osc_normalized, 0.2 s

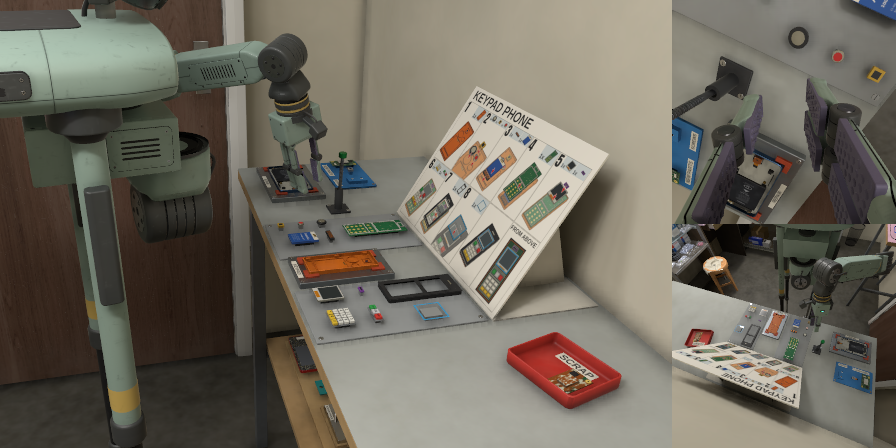R 515 107 948, 24 8 -97, -95 -20 -25, 33. Base. Camera 26 -1025 1420, 40 81 -42, 90 -43 3

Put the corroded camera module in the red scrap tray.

[0.018, 0.283, -0.047, 0.046, 0.081, -0.190, 0.46, 0.000, 0.000, 0.000]
